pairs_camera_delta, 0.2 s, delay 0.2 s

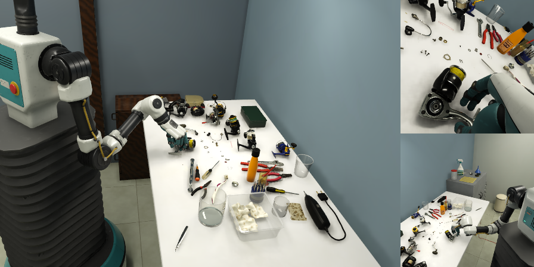R -103 56 1497, -7 83 56, 97 19 -16, 26, tips 16 26 123, 23 67 125, 6 67 125, -10 40 65, -21 39 59. Camera 877, 8 -85 -53

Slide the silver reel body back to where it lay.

position x=-1 y=+9 z=+6 rotation rx=+0.1 ry=+0.0 rz=+0.0 grip=+7 thumb thumb_x=+0 thumb_y=-3 thumb_z=+1 index index_x=+1 index_y=+3 index_z=+1 middle middle_x=+0 middle_y=+3 middle_z=+1 ring ring_x=+0 ring_y=+0 ring_z=+1 little little_x=+0 little_y=+0 little_z=+0
